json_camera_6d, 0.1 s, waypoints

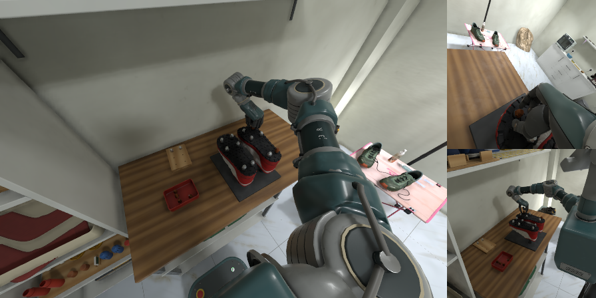R 146 -112 736, 1 65 76, 88 36 -32, 14, tips 15 26 125, 15 67 126, 6 43 74, -10 40 65, -21 39 59. Base. Head -30 49. Camera 679, 0 -65 -76
{"arm": {"position": [0.146, -0.112, 0.736], "rotation": [0.481, -0.667, 0.569, 0.877, 0.361, -0.318], "gripper": 0.014, "thumb": [0.015, 0.026, 0.125], "index": [0.015, 0.067, 0.126], "middle": [0.006, 0.043, 0.074], "ring": [-0.010, 0.040, 0.065], "little": [-0.021, 0.039, 0.059]}, "base": [0.000, 0.000, 0.000], "head": [-0.525, 0.855]}

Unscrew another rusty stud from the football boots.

{"arm": {"position": [0.145, -0.112, 0.736], "rotation": [0.476, -0.668, 0.571, 0.879, 0.357, -0.315], "gripper": 0.012, "thumb": [0.015, 0.029, 0.125], "index": [0.015, 0.064, 0.126], "middle": [0.007, 0.044, 0.072], "ring": [-0.010, 0.040, 0.065], "little": [-0.021, 0.039, 0.060]}, "base": [0.000, 0.000, -0.001], "head": [-0.525, 0.855]}
